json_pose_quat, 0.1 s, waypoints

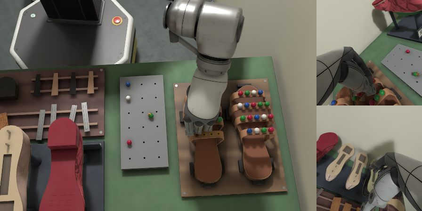R 629 54 302, 0 0 -100, 100 0 0, 104, tips 9 -10 133, 25 112 135, 7 113 135, -11 113 131. L 595 526 75, 8 0 -100, -99 12 -8, 0, tips 19 -44 119, 20 -57 122, 7 -47 72, -11 -44 65. Base. Camera 862 483 839, -37 -5 -93, -9 100 -2
{"right": {"position": [0.629, 0.054, 0.302], "rotation": [0.000, -0.707, -0.707, 0.000], "gripper": 0.104, "thumb": [0.009, -0.010, 0.133], "index": [0.025, 0.112, 0.135], "middle": [0.007, 0.113, 0.135], "ring": [-0.011, 0.113, 0.131]}, "left": {"position": [0.595, 0.526, 0.075], "rotation": [0.031, -0.662, 0.748, -0.028], "gripper": 0.000, "thumb": [0.019, -0.044, 0.119], "index": [0.020, -0.057, 0.122], "middle": [0.007, -0.047, 0.072], "ring": [-0.011, -0.044, 0.065]}, "base": [0.000, 0.000, 0.000]}

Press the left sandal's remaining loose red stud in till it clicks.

{"right": {"position": [0.632, 0.057, 0.300]}, "left": {"position": [0.589, 0.516, 0.082], "rotation": [0.028, -0.662, 0.748, -0.026], "gripper": 0.005, "thumb": [0.017, -0.034, 0.123], "index": [0.018, -0.067, 0.124], "middle": [0.007, -0.046, 0.076], "ring": [-0.011, -0.043, 0.071]}}
